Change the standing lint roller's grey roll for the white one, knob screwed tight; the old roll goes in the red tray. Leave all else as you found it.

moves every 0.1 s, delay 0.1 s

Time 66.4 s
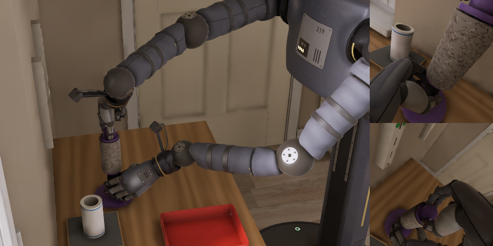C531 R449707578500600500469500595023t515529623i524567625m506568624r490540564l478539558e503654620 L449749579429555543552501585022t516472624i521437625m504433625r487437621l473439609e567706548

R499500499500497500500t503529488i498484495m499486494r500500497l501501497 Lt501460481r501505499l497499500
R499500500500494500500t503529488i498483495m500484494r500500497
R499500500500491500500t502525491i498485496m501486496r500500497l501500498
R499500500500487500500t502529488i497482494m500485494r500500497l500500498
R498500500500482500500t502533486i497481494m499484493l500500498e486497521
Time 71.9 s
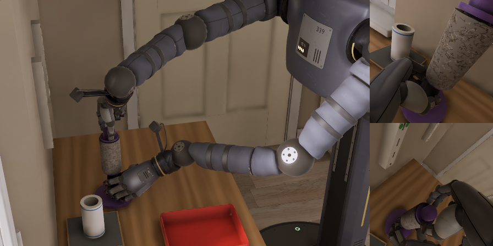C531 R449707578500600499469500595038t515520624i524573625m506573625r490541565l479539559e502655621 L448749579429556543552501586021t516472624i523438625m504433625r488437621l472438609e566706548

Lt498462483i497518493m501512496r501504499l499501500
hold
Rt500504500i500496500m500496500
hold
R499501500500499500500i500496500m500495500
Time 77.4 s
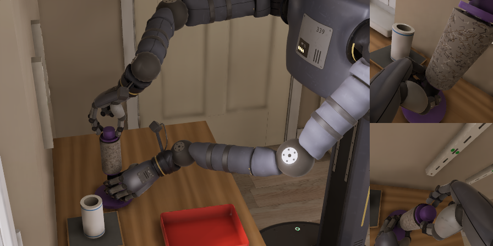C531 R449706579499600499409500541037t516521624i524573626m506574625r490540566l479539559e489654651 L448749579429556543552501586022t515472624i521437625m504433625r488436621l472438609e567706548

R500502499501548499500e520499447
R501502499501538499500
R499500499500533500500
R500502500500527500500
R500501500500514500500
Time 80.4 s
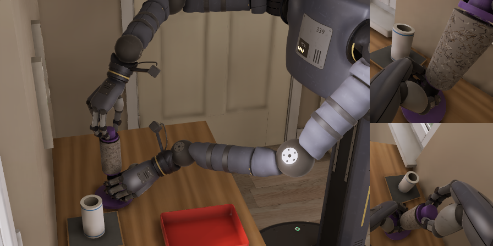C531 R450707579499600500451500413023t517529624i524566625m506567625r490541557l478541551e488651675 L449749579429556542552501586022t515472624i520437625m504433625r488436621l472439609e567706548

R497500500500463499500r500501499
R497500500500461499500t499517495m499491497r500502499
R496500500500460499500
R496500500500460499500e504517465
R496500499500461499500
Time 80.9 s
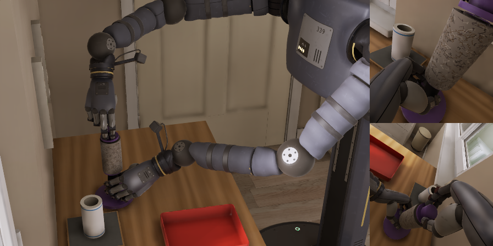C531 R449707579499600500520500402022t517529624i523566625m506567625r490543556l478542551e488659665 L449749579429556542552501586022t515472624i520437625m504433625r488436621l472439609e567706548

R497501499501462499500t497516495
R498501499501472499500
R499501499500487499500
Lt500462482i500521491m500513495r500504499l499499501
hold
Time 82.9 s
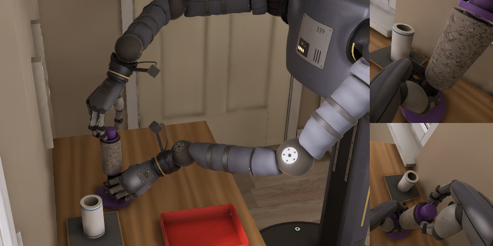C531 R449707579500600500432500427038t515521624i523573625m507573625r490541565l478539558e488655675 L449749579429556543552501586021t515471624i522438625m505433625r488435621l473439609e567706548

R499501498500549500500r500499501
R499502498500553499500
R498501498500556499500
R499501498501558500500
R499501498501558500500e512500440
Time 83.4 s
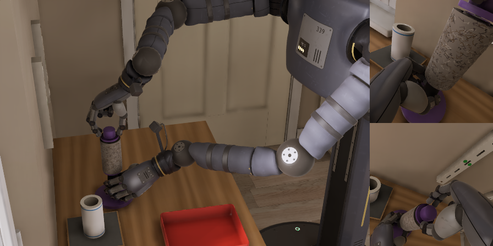C531 R449706578500600499401500512038t515521624i523573625m507573625r490540566l478539560e488657659 L449749579429556543552501586021t515471624i522438625m505433625r488435621l473439609e567706548

R500502499501557499500
R500501500501551499500
R500502500501541499500
R499502499500533499500e520493461
R500502499500529499500
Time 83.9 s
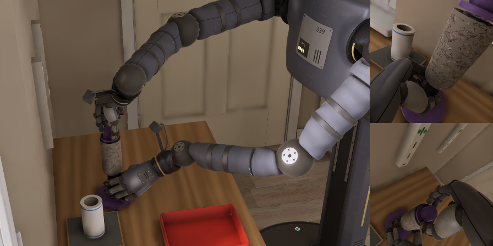C531 R449707578500600500453500588038t515521624i523573625m507573625r490540566l478539560e499656626 L449749579429556543552501586021t515471624i522438625m505433625r488435621l473439609e567706548

R499500500500521500500e518489470
hold
hold
hold
R499501500
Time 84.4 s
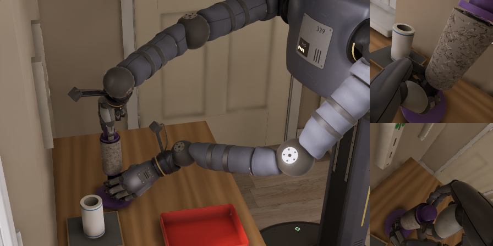C531 R449706578500600499471500596038t515521624i523573625m507574625r490540566l478539560e503654619 L449749579429556543552501586021t515471624i522438625m505433625r488435621l473438609e567706548

Ri500498500m500498500
Rt500504501i500495500m500495500 Lt502461481l496499500
Rm500495500
R499501499500499500500t500504500i500495500m500495500
R500501499500498500500t500503500i500498500m500498500
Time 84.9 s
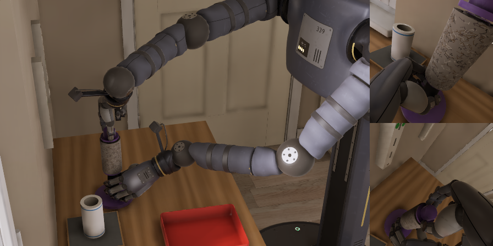C531 R449706578500600500470500595030t516524625i523569625m507569626r490540566l478539560e503654619 L449749579429556543552501586021t515471624i522438625m505433625r488435621l473438609e567706548

R500501499500496500500t500512497i500494499m500494498r500500499l501500499
R500501499500494500500t502524492i499488496m499488495r500500497l501500497
R499501499500489500500t502526490i498486495m499486494
R499501499500484499500t502525491i498485495m499485494r500500497
R499500499500474499500t501525491r500500497l500500498
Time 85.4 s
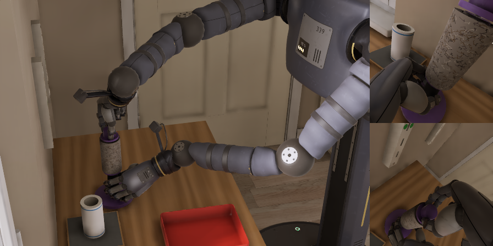C531 R449707578499600500458500591023t516529623i523567625m506568625r490540563l479539557e500655624 L448749579429556543552501586021t516471624i522438625m505433625r488435621l473439609e567706548

R500500499500462500500i498485496m500485495l500500498e479498543
R500500500500453500500t501524491i498487496m500486495r500500497l501501498
R499500500500449500500t501521493i498489497m500487496r500500497l501501498
R499500500500447500500t500515495i499492498m500491497l500501498e485492552
R500500500500446500500t499513497i499493499m501492498r500501498l500500498
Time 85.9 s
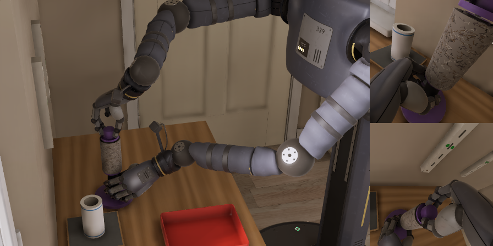C531 R450707578499600500406499535023t516529624i523566625m505567625r490540559l479540554e490654646 L449749579429556543552501586021t516471624i522438625m505433625r488435621l473439609e567706548

R499500500500446499500l500500498
R499501500500445499500t499514496i499493498m500492497r500501499l500501498e497498545
R499501500499448499500t499512496i499494498m500493497r499501499
R499501500499453499500t498508498i499496499m500495498e501497529
R499501500499457500500t498509498i499494499m500493498r499501499
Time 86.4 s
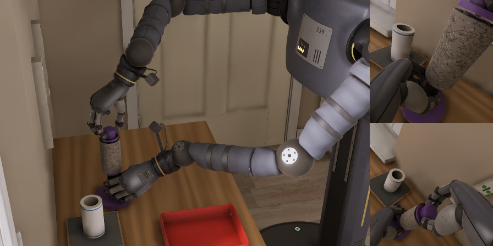C531 R450707579500600500419500441024t516529624i524567625m506568625r490541557l478541551e487652670 L448749579429556542552501586021t516471624i522438625m505433625r488435621l473439609e567706548

R499500500500460500500t499514496i499492498m500491497r500502499
R498501500500462499500t499516495i499491497m500490496
R498501500500462499500t499514496
R498500500500461499500i499492498m500491497
R498500500500460499500t499515496m500490497
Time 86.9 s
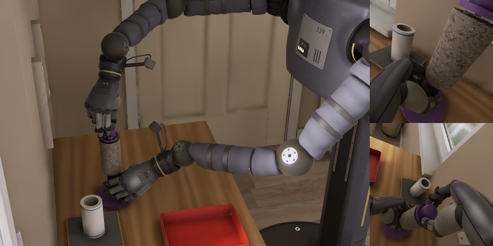C531 R449707579499600500480500402023t516529624i524566625m506568625r490543556l478542551e488654674 L449749579429556542552501586021t516471624i522438625m505433625r488435621l473439609e567706548

R498500500500460499500e502514467
R497500499500461499500
R497501499501461499500t498514496m500491497 Lm499515494
R498501499500468499500t498512496i498493498m500492497
R499501499500483499500t497511497
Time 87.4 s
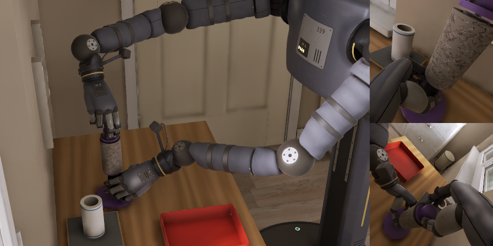C531 R449706579499600500549500413023t517529624i524567625m507567625r490543556l478542551e489659655 L449749579429556542552501586021t516471624i522438625m504433625r488435621l473439609e567706548

Rt497510497i499494498m500493497
Rt497513496i499493498
Rt497514496i499492498m500492497
R498500499501501499500t498508498i499496499m500495499
R498500499501503499500t500501500i500499500m500499500
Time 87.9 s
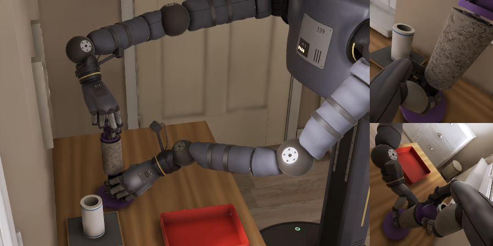C531 R449706579499600499557500418024t516528624i524567625m507568625r490543556l478542551e490658649 L449749579429556542552501586021t515471624i522438625m503433625r488435621l472439609e567706548

R499500499500508499500t500498500i500501500m500501500
R499501499500515499500t500497500i500502500m500502500
R498501499500524499500t500497500i499504500m500504500
R499501499500534499500t499495500i499505500m500504500r500499502l500499501
R500501500500540500500i500503500r500497503l500499504
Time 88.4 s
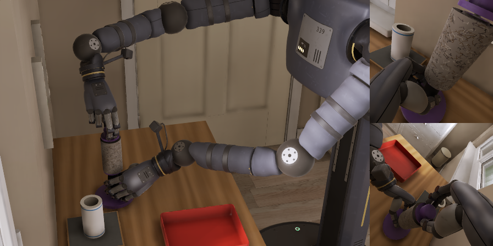C531 R449706579500600500532500405031t517524624i524570625m507571626r490543556l478542551e489660658 L449749579429556543552501585021t515471624i522438625m503433625r488435621l472439609e567706548

R501501500500541500500t499497500r500498506l500499503e499495537
R501501499500540499500r500499504l501499505
R500501498499540499500t499499500r500500503l500500503
R500501497499540499500r500500502l500500503
R500501498500540499500r500500502l500500502
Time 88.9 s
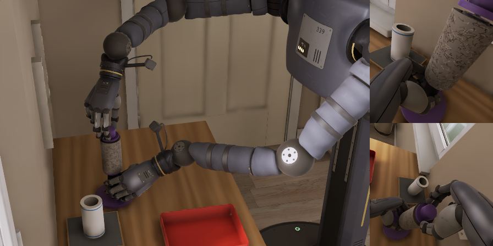C531 R449707579500600500459500409037t516521624i524573625m507573626r490541562l478540557e488657674 L449749579429556543552501585021t515471624i522438625m503433625r488435621l472439609e567706548

R499500499500542500500i500501500m499500500r500500502
R499501498500546500500r500500502
R499501498500550500500r500500502l501500501
R499501498500554500500
R499501498500557500500l500499501
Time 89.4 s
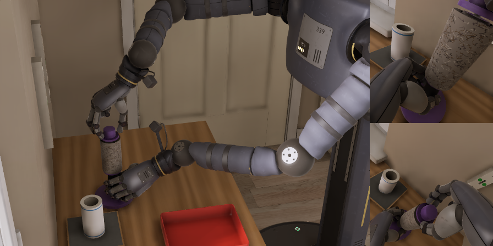C531 R450706579500600500405500469038t515520624i524574625m506573626r490540565l479540559e488656668 L449749579429556543552501586021t515471624i522438625m503433625r488435621l472439609e567706548

R499501498500558499500l500499501
R499501498501557499500e512502443
R499501499501557499500
R499501499501553499500
R500502499501543499500
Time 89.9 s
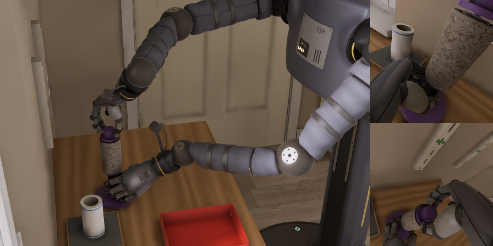C531 R449706578499600499426500567038t515520624i524574625m506573626r490540566l479539560e492658641 L449749579429556543552501586021t515471624i522438625m503433625r488435621l472439609e567706548

R500502499501534499500
R500502500500530499500e521488461
R500501500500521500500
hold
R499501500500502500500
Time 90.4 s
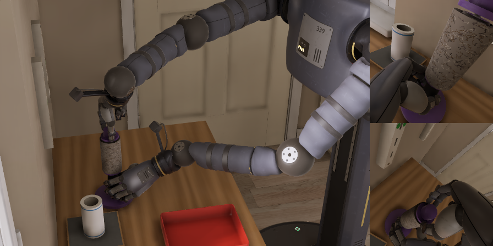C531 R450706578500600500470500595038t515520624i524574625m506573625r490540566l479539560e503655620 L449749579429556543552501585021t515471624i522438625m503433625r488435621l472439609e567706548

hold
Rt500501500i500498500m500498500
Rt500505500i500495500m500495500
R498501500501499500500m500495500
R498501500501498500500t500504500i500495500m500495500e498495503
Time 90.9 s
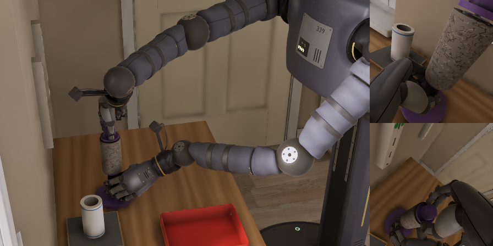C531 R449706578499600500470500596030t515524624i524570625m506569626r490540566l479539560e503654619 L449749579429556543552501586021t515471624i522438625m503433625r488435621l472439609e567706548

R499501500500497500500t500504500i500496500
R499501500500496499500t500505499i499497500m500497499l500500499
R499501499500494499500t501516496i498493498m500492497r500500498l500500498
R499501499500490500500t501521494i498490497m500490496r500500497l501500497
R499501499500485500500t501517495i499491497m500491496l501501497
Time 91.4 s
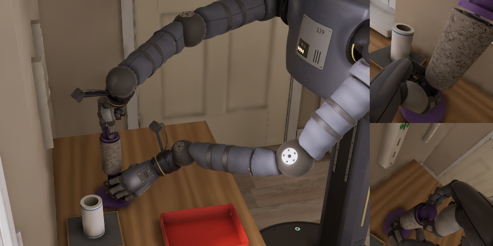C531 R449706578500600500463500593024t516528624i523567625m506567625r490540565l478539558e501653622 L449749579429556543552501586021t515471624i522438625m503433625r488435621l472439609e567707547

R499501500500474500500i499490497m500490496r500500497
R499500500500461500500t501515496i499491498m500491497r500500497l501501498
R498500500500453500500l500500498e479495550
R499500500500449499500t501518495i499490498m500490497r500500497l500500498
R499501500500447499500t501519494m500491497l500500498
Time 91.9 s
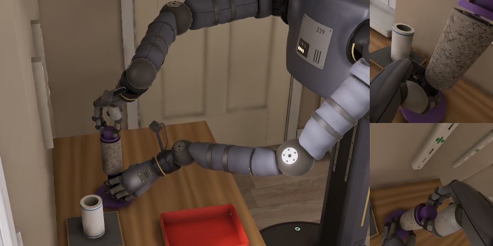C531 R450706579499600500415499552023t516527624i523566625m506566625r490540560l479540555e492653641 L449749579429556542552501586021t515471624i522438625m503433625r488435621l472439609e567706548

R499501500500446500500t500517495i499492498m500492497r500501497l500501498
R499501500500445500500t500514496i499493498m500494498l500501498
R499501500500445499500t499511497i499494498
R499501501499448499500t499510497i499495498m500495498r499501499l500501499e499499537
R499501501499453500500t499509498l500501499
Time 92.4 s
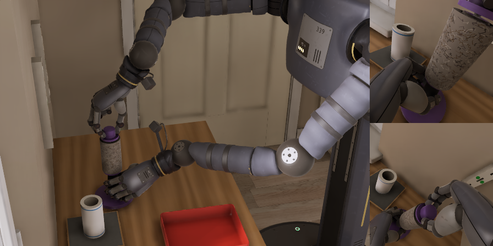C531 R450706579500600501410500456024t516528624i524567625m506566625r490541557l478541552e487653667 L448749579429556542552501586021t516471624i522438625m503433625r488435621l472439609e566706548

R499501501500457500500t499510498i499493499m500493498r500501499 Lt501461481i498521491m502516493r501505499
R498501501500459499500t499514496i499490498m500490497r500501499
R498501501500460499500t499515495i499488497m500489496
R498501501500461499500t499513496i499489497m500490496 Lm500515494l496498501
R498501501500460499500t499511497i499492498m500492497
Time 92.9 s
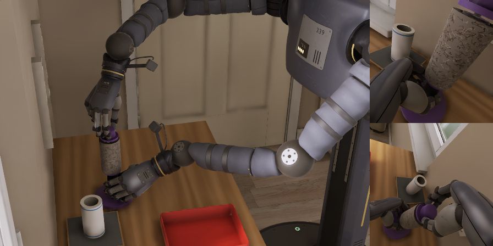C531 R449706579499600500467500406023t516529624i524568626m506567626r490542556l478542551e488654675 L448749579429556542552501586021t515471624i520438625m506434625r488436621l472439609e566707547

R498500501500459499500t499510497
R498501501500459499500t499509497
R498501501500460499500
R498501501501461500500
R498501501501471500500t499512497i498490498m500491497
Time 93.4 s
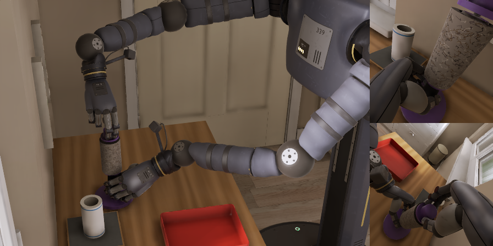C531 R449706579499600499539500408024t516529624i524568625m506567625r490543556l478542551e488659660 L449749579429556542552501586021t515471624i520438625m505434625r488436621l472439609e566707547

R498500501500486499500t499515496i498489497m500490496
Rt499516495m500489496
Rm500490496
Rt500513496i499491497m500491497
R498500501501502500500t500506499i499496499m500496499
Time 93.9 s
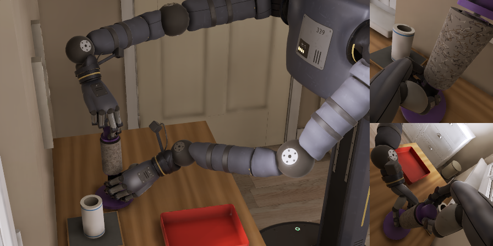C531 R449706579499600499557499418023t515529624i524567625m507567625r490543556l478542551e490657649 L449749579429556542552501586021t515471624i520438625m505434625r488436621l472439609e567707547

R498500501501503500500t500499500i500500501m499500500
R498501501501509499500t500498500i500502500m500502500
R498501501500516499500t500497500i500502500m500502500
R499501500500526499500t500496500i500503500m500503500e496503536
R499501500500536499500t500495500i499504499m500505499r500499502l500499502
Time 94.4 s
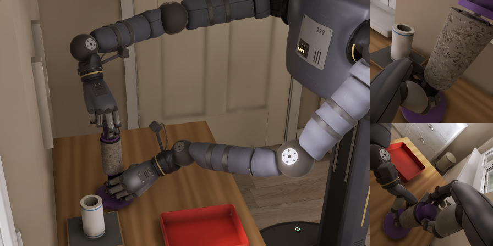C531 R449706579499600500542500409029t515526624i524570626m506570626r490543556l478542551e489659655 L449749579429556542552501585021t515471624i520438625m505434625r488436621l472439609e566707547

R500501500500540499500m500504499r500499504l501498503
R501501499499540500500i500501500m500502500r500497505l501498506
R501500498499539500500t500498500r500499506l500499503
R501501498499539499500
R500501498500539499500r500501503l500500502
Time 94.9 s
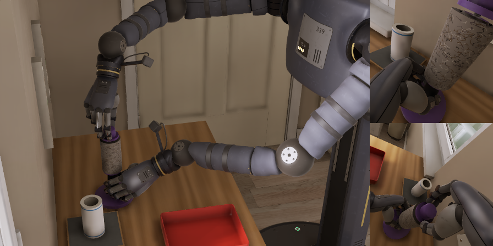C531 R449706579499600500471500404037t515521624i524573626m506574625r490540563l478540556e488657674 L448749579429556542552501585021t515471624i520438625m505434625r488436621l472439609e566706548

R500500498500539499500r500500502
R500500498500542500500r500500502
R499501499500546500500l500500502
R499501498500549500500
R499501498500553499500l501500501e500499460
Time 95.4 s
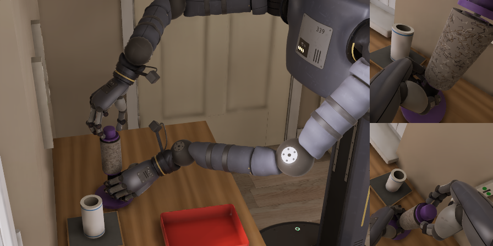C531 R449706579500600500412500452038t515521624i524573626m506574626r490540566l478540559e488654672 L448749579429556542552501585021t515471624i520438625m505434625r488436621l472439609e566706548

R499501498500556499500 Ll497498501
R498501498501557500500
R499501498501558500500
R500502498501558499500e517502440
R500502499501553499500
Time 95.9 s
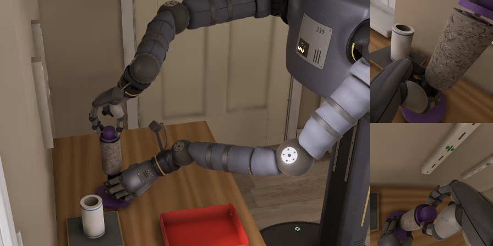C531 R449706578499600499414500551038t515521624i524573626m506574626r490540566l479540559e490656648 L448749579429556542552501585021t515471624i520438625m505434625r488436621l473439609e566706548

R500501499501542499500
R500502500500534499500
R499501500500531500500
R500501499500521500500
R500501499
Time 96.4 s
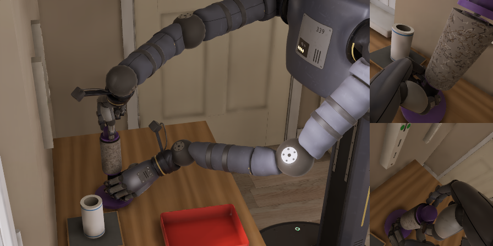C531 R449706578500600499469501595038t515521624i524573626m506574626r490540566l479540559e503655620 L448749579429556542552501585021t515471624i520438625m505434625r488436621l473439609e566706548

hold
R498501501501500500500
hold
hold
R499500499t500501501i500496500m500497500
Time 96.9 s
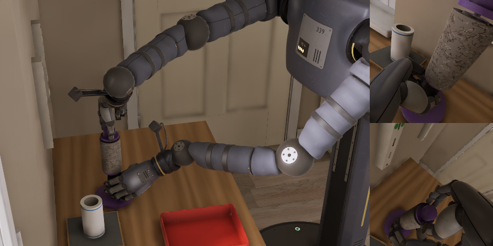C531 R449706578500600500471500596038t515521624i524573626m506574626r490540566l479540559e503654619 L448749579429556542552501585021t515471624i520438625m505434625r488436621l473439609e566706548

R499500499500499500500t500504501i500494500m500495500
R500500499500498500500i500494500m500494500
R500501499500497500500t500506500i500496500m500495500e495496505
R499501498500496500500t500504499i499497499m500498499
R499500498500493499500t501513497i499493498m500495498r500500498l500500499
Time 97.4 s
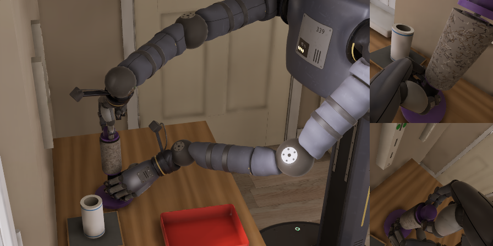C531 R449706578499600500468499595027t515525625i524567626m506568626r490540566l479540559e502654620 L448749579429556542552501585021t515471624i520438625m505434625r488436621l473439609e566706548

R499501498499488499500t501516495i498491497m500493496r500500497l500500497
R499501499499482500500t501517495i498489497m500490496e484498526
R500500499500470500500t501517494i498488496r500500497l501500498
R500500499500459500500t502519493i499488496m500489496r500500497l501501498
R499500499500451500500t501512497i499491498m500492498l501501498e479493549
